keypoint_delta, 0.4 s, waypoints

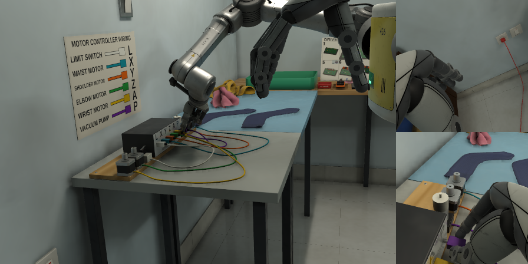R -65 344 1398, -45 88 18, 38 0 93, 4, tips 16 34 134, 17 61 135, 7 48 67, -11 47 60. L 141 83 534, 0 100 0, 99 0 -12, 104, tips 9 10 133, 25 -112 135, 7 -113 135, -11 -113 131. Base. Camera 403, -2 25 97, 100 6 0

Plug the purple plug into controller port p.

R499501501500500503497500495t503524491i504477490m500500501r500500500 L500500500499500501499500501 B500500500
